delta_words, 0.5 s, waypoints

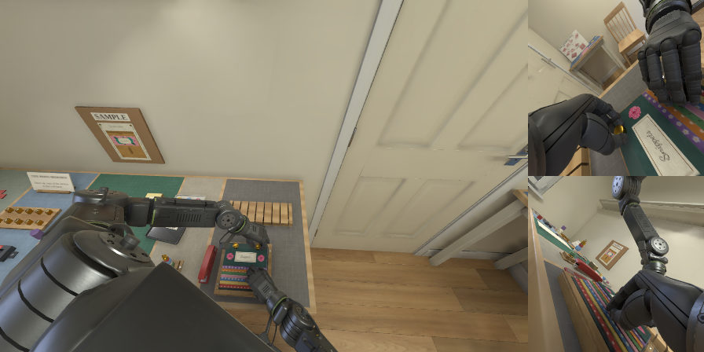R -51 701 214, -43 76 48, -51 -65 57, 0, tips 8 34 102, 17 38 104, 3 41 106, -10 51 101, -23 40 92. L -23 692 320, -1 100 0, -100 -1 6, 9, tips 15 -29 104, 20 -51 104, 3 -50 104, -8 -34 51, -18 -33 46. Base. Head 33 46. Camera 740, 0 72 69, 100 0 0

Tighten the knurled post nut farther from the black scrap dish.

R down 2 away 1 tipaway 0t500498501i500499499m500496498r500499500l500500500 L right 1 up 1 cw 45 tipright 1 close 9t496489496i499505499m502502499r499499497l500499498 B500500500
